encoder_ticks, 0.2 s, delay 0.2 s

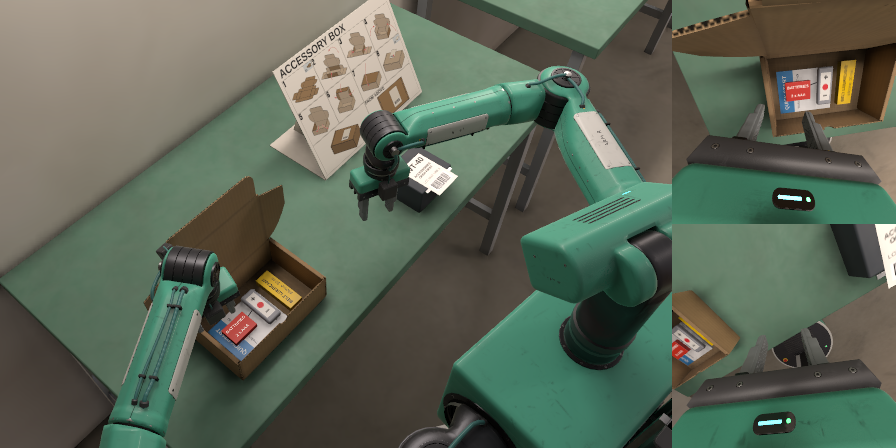R joints 90 33 -87 105 -87 91 -93, 551 -100 1003, -2 4 -100, -26 -96 -3, 50. L joints 86 60 -83 110 88 -85 44, 566 297 994, 11 -10 -99, -12 -99 8, 57. Torso joints 632. Base. Camera -2 477 2017, 46 -39 -80, -65 -76 0
3073,2427,1060,3244,1053,3086,990,50,3025,2732,1102,3304,3046,1076,2545,57,632,0,0,2048

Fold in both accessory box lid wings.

3120,2426,1105,3209,1141,3110,1258,50,3036,2898,1190,3304,3186,1135,2078,49,633,0,0,2048
